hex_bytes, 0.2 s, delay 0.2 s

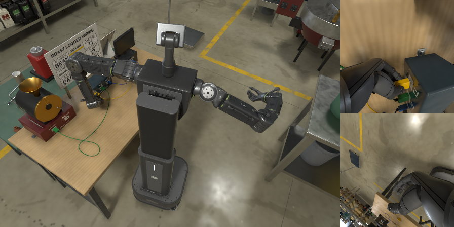R 588 1038 1037, -65 -6 76, 8 99 14, 29, tips 12 18 105, 20 60 106, 5 60 105, -8 34 55, -18 33 50. L -468 1198 1086, -12 6 99, -6 -100 5, 7, tips 12 -27 104, 19 -46 106, 5 -47 105, -9 -36 47, -18 -35 43. Base. Camera 2096, 4 79 62, 100 -5 0

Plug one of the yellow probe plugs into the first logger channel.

800800800800800800A3F800800800800800800800800800800800800800800800818809818800800800FFF800800800800800800800800800800800800800800800800800800
